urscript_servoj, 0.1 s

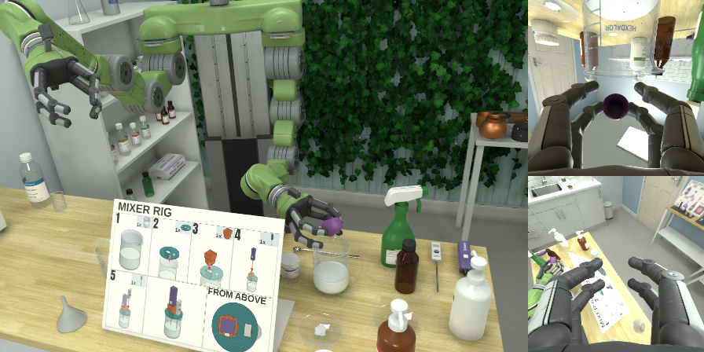R joints 10 75 43 15 80 -113 90, 764 -149 518, 57 58 -57, 71 -70 0, 35, tips 18 -26 147, 18 25 147, -18 26 147, -18 -26 147. L joints -10 -1 28 85 -45 -74 -11, 652 307 160, 69 70 -16, -71 70 0, 50, tips 18 33 146, 18 -33 147, -18 -24 149, -18 24 149. Torso joints 734. Base. Camera 1507 266 769, -88 -10 -47, -8 99 -7
servoj([0.1807, 1.3028, 0.7512, 0.2562, 1.3943, -1.9747, 1.5630]) # right
rq_move(183) # right
set_thumb([0.018, -0.026, 0.147]) # right
set_index([0.018, 0.025, 0.147]) # right
set_middle([-0.018, 0.026, 0.147]) # right
set_ring([-0.018, -0.026, 0.147]) # right
servoj([-0.1664, -0.0211, 0.4952, 1.4913, -0.7846, -1.2857, -0.1902]) # left
rq_move(154) # left
set_thumb([0.018, 0.033, 0.146]) # left
set_index([0.018, -0.033, 0.147]) # left
set_middle([-0.018, -0.024, 0.149]) # left
set_ring([-0.018, 0.024, 0.149]) # left
set_torso([0.734])
set_base([0.000, 0.000, 0.0000])

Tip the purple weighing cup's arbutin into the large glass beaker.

servoj([0.1807, 1.3017, 0.7527, 0.2564, 1.3946, -1.9753, 1.5638]) # right
rq_move(184) # right
set_middle([-0.018, 0.025, 0.147]) # right
set_ring([-0.018, -0.025, 0.147]) # right
servoj([-0.1361, -0.0347, 0.5621, 1.5180, -0.5923, -1.3447, -0.3183]) # left
rq_move(153) # left
set_thumb([0.018, 0.034, 0.146]) # left
set_middle([-0.018, -0.020, 0.148]) # left
set_ring([-0.018, 0.020, 0.148]) # left
set_base([0.000, 0.000, -0.0002])
